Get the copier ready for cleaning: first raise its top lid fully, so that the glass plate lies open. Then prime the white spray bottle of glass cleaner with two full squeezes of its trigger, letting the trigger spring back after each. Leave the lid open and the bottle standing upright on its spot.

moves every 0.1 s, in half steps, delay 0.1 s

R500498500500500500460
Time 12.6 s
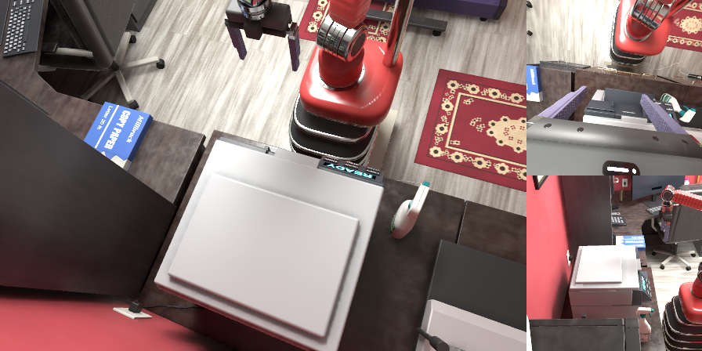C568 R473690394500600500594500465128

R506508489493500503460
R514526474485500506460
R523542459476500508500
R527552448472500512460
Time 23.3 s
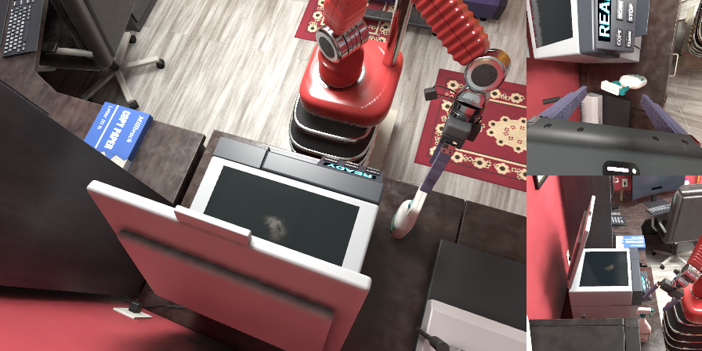C568 R568737328472582449539558572128

R481570456500498498489
R480560460
R485548469500500500478
R487534480
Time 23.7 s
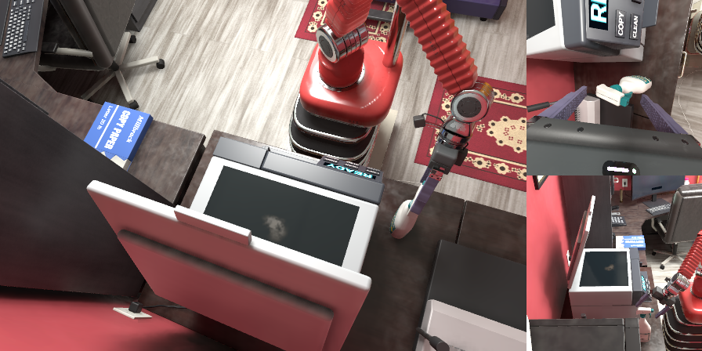C568 R565751319473582450539557572125

R492524487
R495510493
R498502498
hold
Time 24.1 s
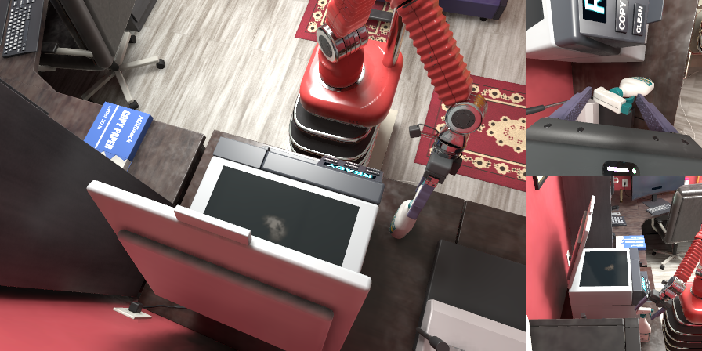C568 R563756316473582450539557573106

R502498500500498500467
hold
hold
hold
hold
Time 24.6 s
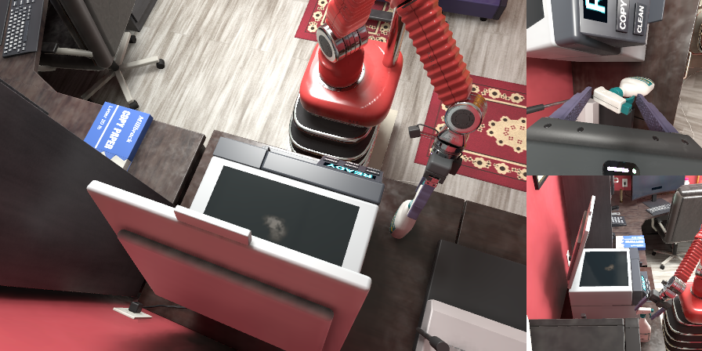C568 R563756316474582450538557573105

hold
hold
hold
R500502502500500500500
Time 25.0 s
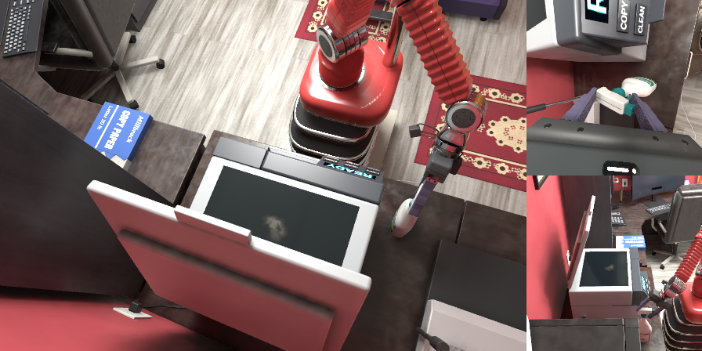C568 R563755316473582449538557572081

R498502500498500502500
R498502498495500503490
R497502495493500505500
R495502493491500505500
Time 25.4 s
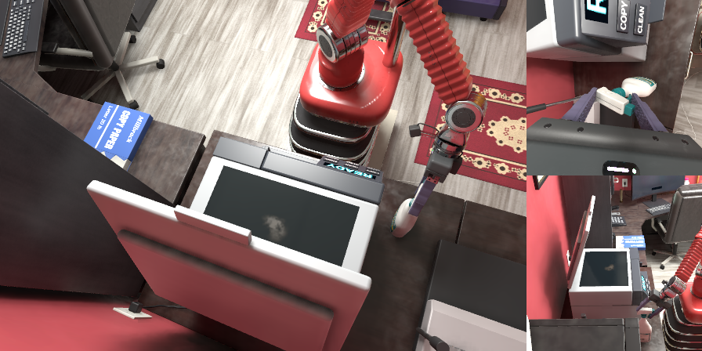C568 R563755316473582449538558572080

R495502493489500504500
hold
hold
hold
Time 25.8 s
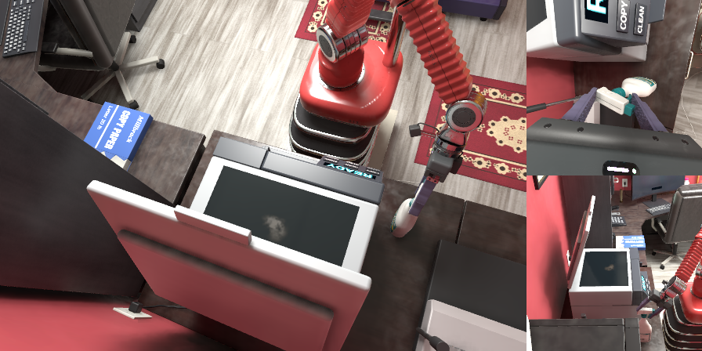C568 R563755316473581448538558572080

hold
hold
R495502493491502505525
hold
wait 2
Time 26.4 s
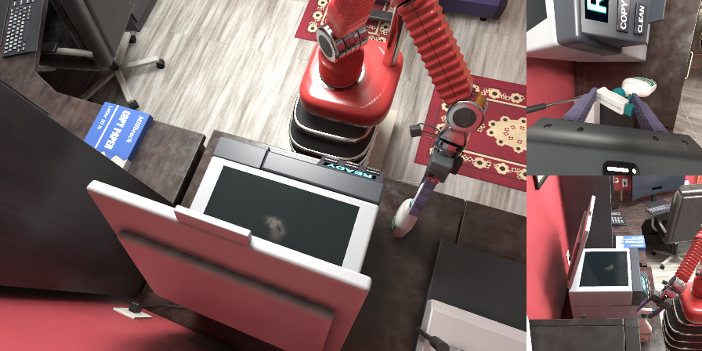C568 R563755316473582449538558572080

hold
R497500495491500505500
R498496500
hold
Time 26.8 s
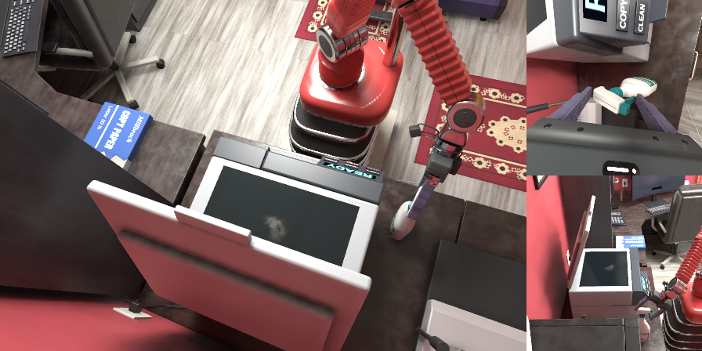C568 R563756315472579446537561570105

R500496502502500498500
R503498505509500495500
R503498507509500495500
R501498504505500497500
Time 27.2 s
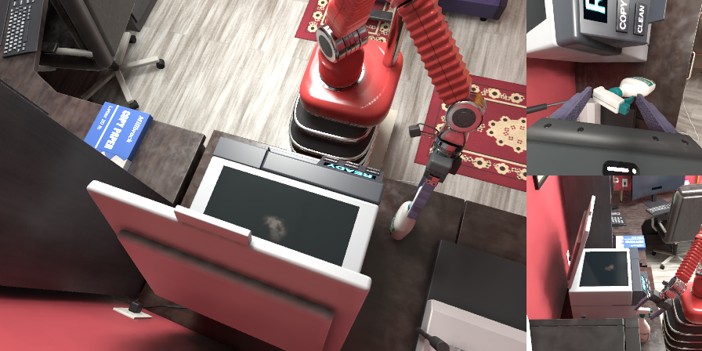C568 R563756316473581449538558572105

hold
hold
R502498500500500500468
hold
R500498500
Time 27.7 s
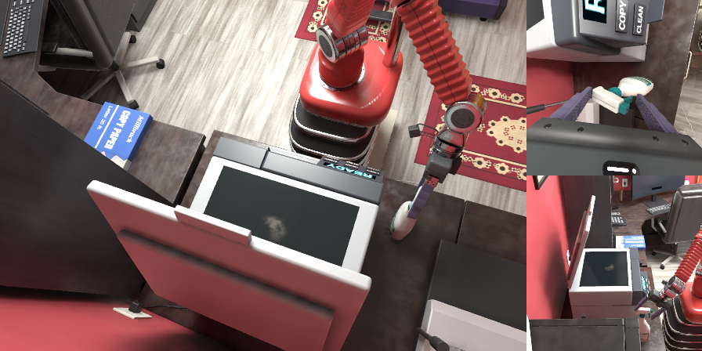C568 R563756317474582449539557573105

hold
hold
hold
hold
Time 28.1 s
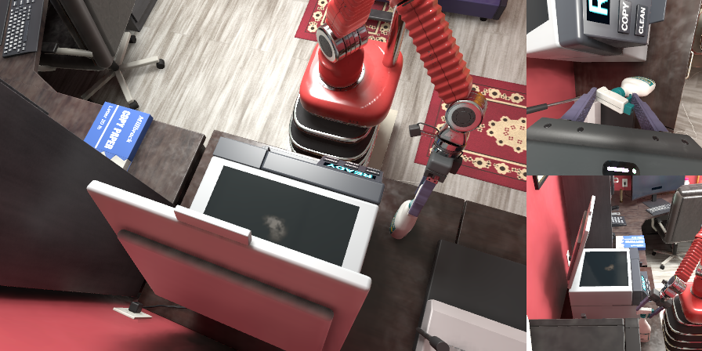C568 R563754316473581448538558572080

hold
R500510502502500500500
R500510500500500502500
R498510500495500503490
R496510497493500503500
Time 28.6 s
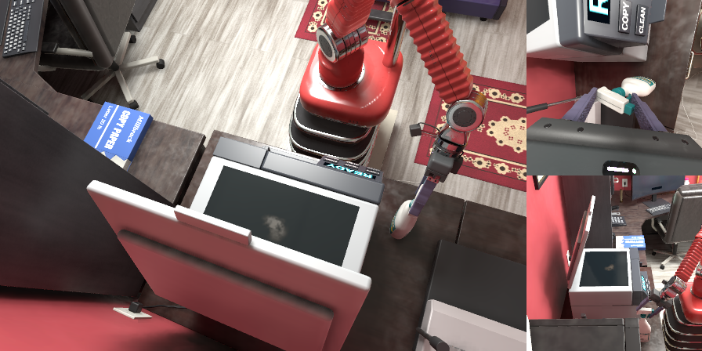C568 R563754316473581448538558572080

R495510495493500505500
hold
hold
R494508497493500503500
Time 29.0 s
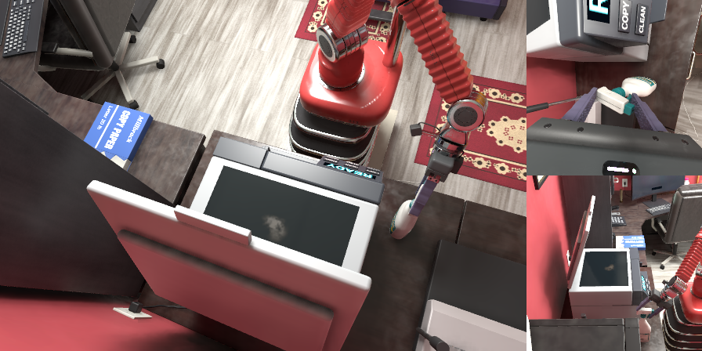C568 R563754316473581448537559571080

hold
hold
hold
R497508495493502503534
hold
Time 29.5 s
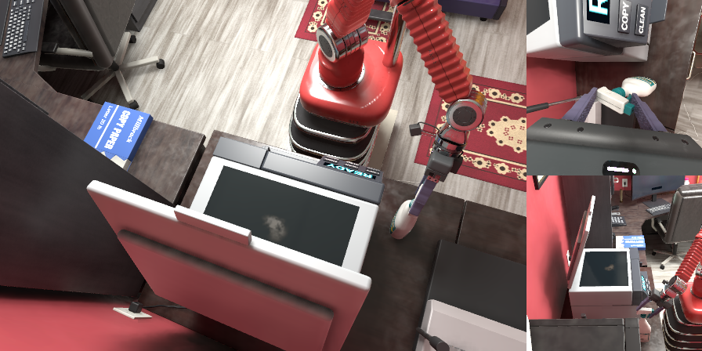C568 R563754316473581447537559571080

hold
R496508497493500503500
hold
R498498500
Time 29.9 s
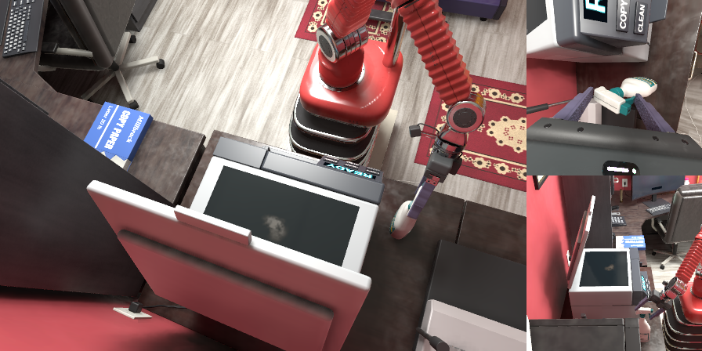C568 R563756316472580446537561570102

hold
hold
R503488507500500502514
R510474516
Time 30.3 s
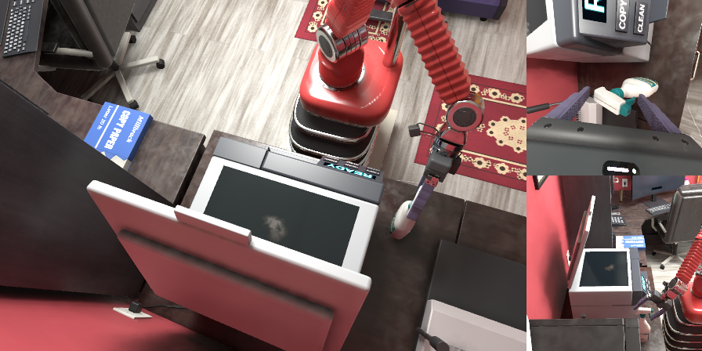C568 R563756316472579445537562570114

R518454529
R524438540
R528424551
R532418556
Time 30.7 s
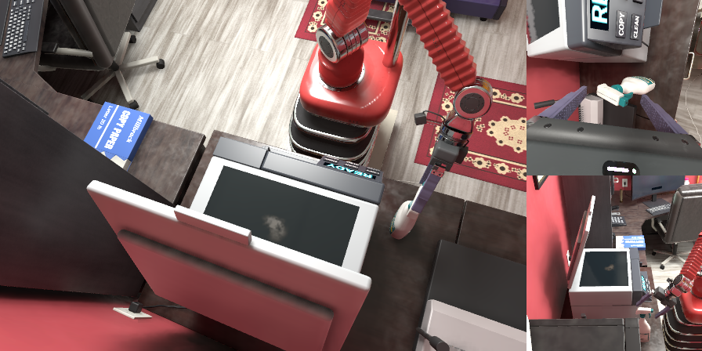C568 R566748321471578445536562569128

R530422553
R525432545
R519450531
R511468520
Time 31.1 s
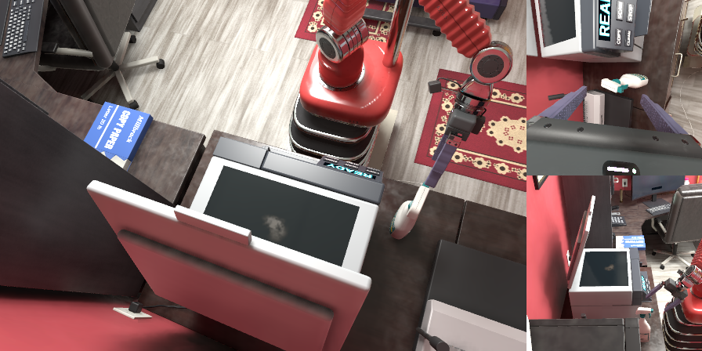C568 R571732332471578445537562569128

R506482511
hold
hold
hold
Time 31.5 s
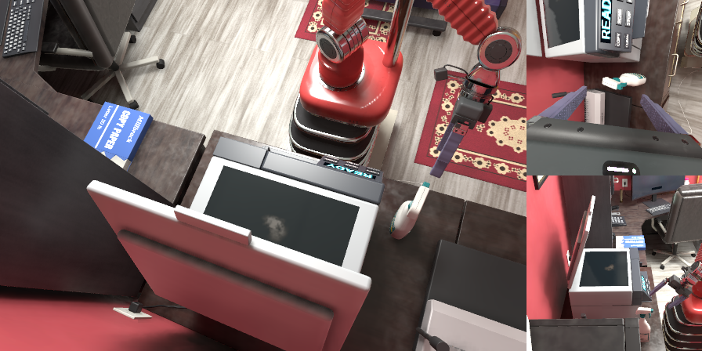C568 R573728335471578445537562569128

hold
hold
hold
hold
